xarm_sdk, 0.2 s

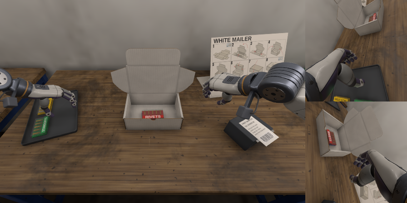R 526 -226 171, 34 -10 -93, 67 72 17, 36, tips 15 21 124, 21 72 125, 4 72 125, -13 73 122, -27 74 109. L 537 371 96, 2 -3 -100, -62 78 -4, 71, tips 15 -4 124, 21 -90 125, 4 -89 126, -13 -90 122, -28 -92 108. Base. Head 0 45. Camera 131 0 547, 71 0 -71, 0 -100 0
right.set_servo_cartesian([525.9, -226.4, 171.0, 169.7, 18.2, 133.9])
right.set_gripper_position(315)
right.move_thumb(15.2, 21.4, 124.0)
right.move_index(21.1, 71.8, 125.3)
right.move_middle(4.4, 72.3, 125.4)
right.move_ring(-13.0, 73.2, 121.7)
right.move_little(-27.1, 74.5, 109.2)
left.set_servo_cartesian([536.6, 371.3, 96.0, -177.9, -0.1, -141.3])
left.set_gripper_position(625)
left.move_thumb(15.0, -4.0, 124.3)
left.move_index(21.4, -89.8, 125.0)
left.move_middle(3.8, -89.5, 125.6)
left.move_ring(-12.7, -90.2, 122.0)
left.move_little(-27.8, -91.6, 108.4)
base.move(0.0, 0.0, 0.0)
head.move(0.0, 45.0)

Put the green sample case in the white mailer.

right.set_servo_cartesian([525.7, -226.2, 171.2, 169.7, 18.3, 133.9])
right.set_gripper_position(313)
right.move_thumb(15.4, 21.6, 124.0)
right.move_index(21.1, 71.7, 125.3)
right.move_middle(4.4, 72.1, 125.3)
left.set_servo_cartesian([522.5, 436.2, 84.0, -177.9, -0.1, -151.8])
left.move_thumb(15.0, -4.1, 124.3)
left.move_middle(3.9, -90.1, 125.6)
left.move_ring(-12.7, -89.8, 121.8)
left.move_little(-27.7, -91.0, 108.3)
base.move(0.0, 0.1, 0.0)
